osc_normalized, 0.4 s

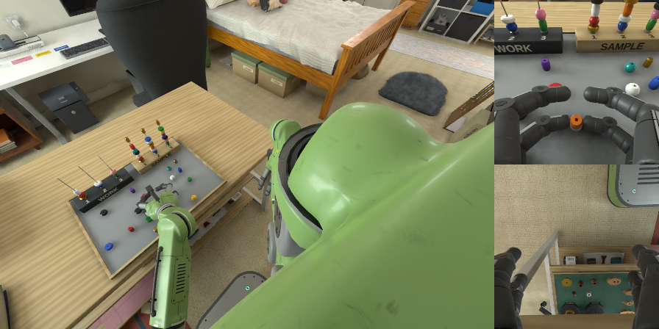R 286 -450 -5, 0 0 -100, 1 100 0, 126, tips 18 -74 147, 18 74 147, -18 74 147, -18 -74 147. L 550 -82 30, 86 -8 -50, -9 -100 0, 13, tips 18 14 131, 18 -14 131, -18 -14 131, -18 15 131. Base. Camera 81 -56 669, 40 -44 -81, -74 -68 0

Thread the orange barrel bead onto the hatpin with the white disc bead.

[0.000, 0.000, 0.000, 0.000, 0.000, 0.000, -1.00, 0.000, 0.000, 0.000, 0.000, 0.000, 0.000, 0.000, 0.000, 0.000, 0.000, 0.000, 0.000, -0.003, -0.005, -0.006, 0.000, 0.000, 0.000, 0.87, 0.000, 0.000, -0.006, 0.000, 0.014, -0.012, 0.000, 0.013, -0.010, 0.000, -0.006, -0.010, 0.000, 0.000, 0.000]
